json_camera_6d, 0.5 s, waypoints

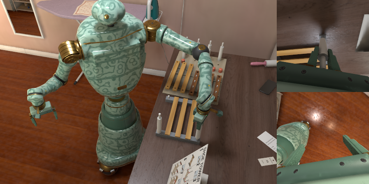R -540 166 1557, 3 72 70, -92 30 -27, 110. L 334 183 1449, 3 72 70, -57 59 -58, 25. Base. Camera 1305, -3 -72 -70
{"right": {"position": [-0.540, 0.166, 1.557], "rotation": [0.399, 0.630, -0.666, -0.916, 0.299, -0.266], "gripper": 0.110}, "left": {"position": [0.334, 0.183, 1.449], "rotation": [0.821, 0.377, -0.429, -0.570, 0.585, -0.577], "gripper": 0.025}, "base": [0.000, 0.000, 0.000]}

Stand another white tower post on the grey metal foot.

{"right": {"position": [-0.540, 0.166, 1.556], "rotation": [0.399, 0.630, -0.667, -0.916, 0.299, -0.266], "gripper": 0.110}, "left": {"position": [0.335, 0.193, 1.457], "rotation": [0.820, 0.377, -0.430, -0.571, 0.585, -0.576], "gripper": 0.000}, "base": [0.000, 0.000, 0.000]}
